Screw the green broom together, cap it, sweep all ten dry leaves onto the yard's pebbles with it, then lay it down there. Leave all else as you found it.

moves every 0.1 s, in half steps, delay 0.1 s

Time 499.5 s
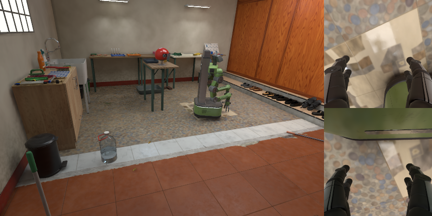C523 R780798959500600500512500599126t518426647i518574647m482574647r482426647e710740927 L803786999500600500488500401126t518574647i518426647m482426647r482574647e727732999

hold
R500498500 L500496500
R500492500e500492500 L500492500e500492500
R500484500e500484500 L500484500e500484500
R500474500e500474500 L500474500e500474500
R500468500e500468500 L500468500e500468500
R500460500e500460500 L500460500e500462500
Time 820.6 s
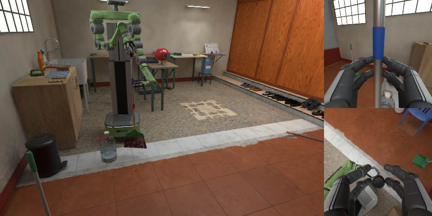C523 R434546690539589475447500415030t519476646i518523647m482525646r482475646e364536748 L431628693423500437437500577015t518515646i518485646m482485646r482515645e443575776

Ri500502500 Lt501476489i499537478m499537478r499465478
hold
R496490502
R496482502
R496468502
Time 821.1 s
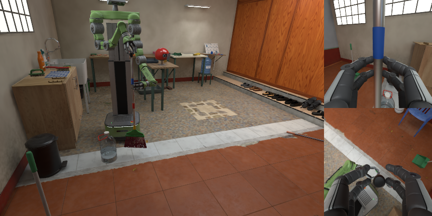C523 R434545689539589475447500415034t519475646i518525647m482526646r482475646e364536748 L431628693423500437437500577015t519515646i518485646m482485646r482516646e443575776

R494460501
R496464502
R496474502
R496486502
hold
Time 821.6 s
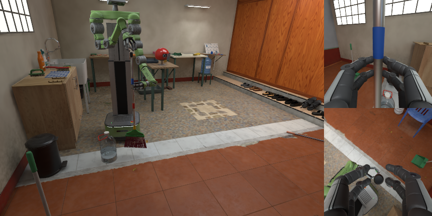C523 R433538689539589475447500415034t519475646i518525647m482526646r482475646e365531747 L431628693423500437437500577015t519515646i518485646m482485646r482516646e443575776

hold
Rt500502500i500497500m500498500r500502500
Rt500505500i500495500m500495500r500505500
Ri500495500
Rt500504500i500495500m500495500r500505500
Rt500504500i500495500m500495500r500505500
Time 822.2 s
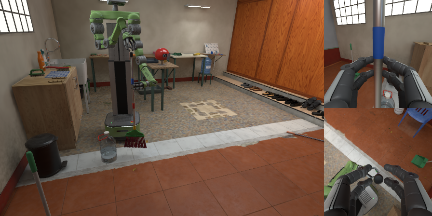C523 R433537689539589475447500415025t519480646i518521647m482521646r482479646e365530747 L431628693423500437437500577015t519515646i518485646m482485646r482516646e443575776

Rt500504500i500495500m500496500r500505500
Rt500504500i500495500m500495500r500505500
Rt500504500i500495500m500495500r500505500
Rt500504500i500495500m500495500r500505500
Rt500504500i500495500m500495500r500505500
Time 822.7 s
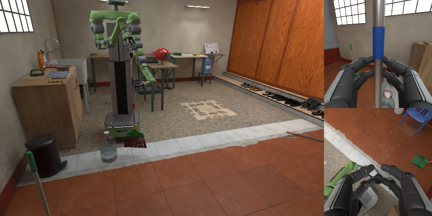C523 R433537689539589475447500415012t519486646i518514647m482514646r482486646e365530747 L431628693423500437437500577015t519515646i518485646m482485646r482516646e443575776

Rt500504500i500495500m500495500r500505500
Rt500504500i500495500m500495500r500505500
Rt500504500i500494500m500495500r500505500
Rt500504500m500495500r500505500
R498500503t500504500m500496500
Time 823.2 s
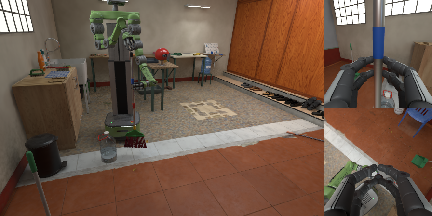C523 R433537689539589475447500415000t519492646i518507647m482508647r482493647e365530747 L431628693423500437437500577015t519515646i518485646m482485646r482516646e443575776

R498502503t500506498i500490496m500490496r500510496
R498504503t500509496i500485493m500486493r500514493
R496508502t500504498i500493497m500493497r500507497
R496512502
R496514502t500503498m500495497r500506497
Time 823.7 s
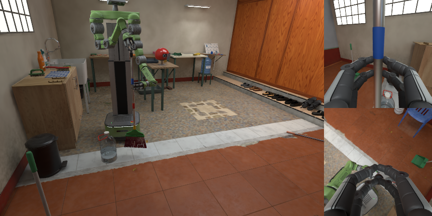C523 R433539689539589475447500415000t519493647i518505647m482506647r482494647e365531747 L431628693423500437437500577015t519515646i518485646m482485646r482516646e443575776

R498518503i500494497r500505497
R498522503m500495498r500505498 L500494500500500500500
R498524503i500495497
R496526502
R496526502t500503499r500504499 Lt500473485r500466480
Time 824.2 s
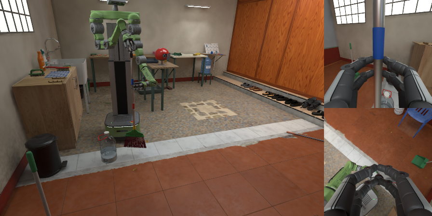C523 R433540689540588475447500415000t519493646i518505647m482507646r482494646e365533747 L431629693422500437437499578015t519515646i518485646m482485646r482516646e444575775

Ri500495498
Rm500495499
hold
Rm500496499r500504499
hold
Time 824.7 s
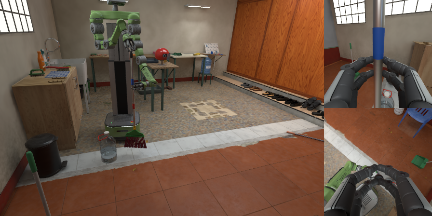C523 R433541689540588475447500415000t519493646i518506647m482507646r482494645e365533748 L431629693422501437437499578015t518515646i518485646m482485646r482516646e444575775

hold
R498518503i500495498m500496499r500503499
R496510502t500502498
R493496500
R485484494t500501499i500496498m500498499r500502499
R465476480498502496500t500486505i500513504m500514505r500486505
R443470466496502495500t500459507i500546507m500546507r500456507
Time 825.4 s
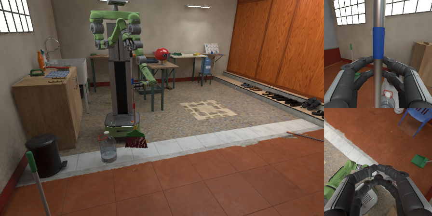C523 R432539689539589476447500415000t519492646i518505646m482507646r482494646e364531747 L432627692423500437437500577015t518515646i518485646m482485646r482515645e444575775

R415476451496504495500t500443502i500567501m500563501r500439502
R397484441495504494500t500450495i500555495m500554495r500445495 L495498504
R385492437496504492500m500530493r500468493e443514476 L500492497
R383494441495504494500t500488496r500487496e444518475 L504482488500498500500
R380500448495504494500 L511464474500492500500
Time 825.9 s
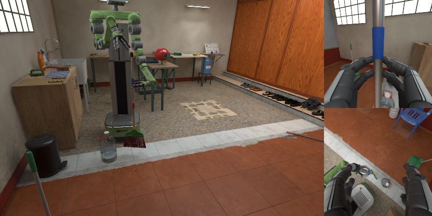C523 R411534675543586471444500417126t519429648i518571648m482572648r482428648e353531742 L432627692422500437437499578015t519515646i518484646m482485646r482516645e443575776

R375506457495506494500m500501500 L520448462500488500500
R370512468495506494500t499500500r500501500 L526430450500486500500
R369516477495506494500t500501500i500499500m500499500 L530418441498484499500
R369520487493506493500e436532513 L533414437498482499500
R369528494493506493500t500501500e440538518 L534416436500480500500
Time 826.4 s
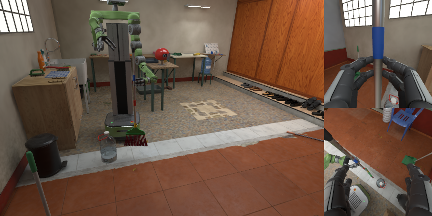C523 R380536664547581465441500419126t518425646i518575647m482575647r482426647e337537742 L437614681429500430430499571015t519515646i518484646m482485646r482516646e440575778

R372536507496506492500e443540528 L534416436499480502500
R376538515496504492500 L533414437499480502500
R387540520495504494500 L534414438498482499500
R402534521496504495500 L536414440498482499500
R430524519498504496500 L536414440499480502500
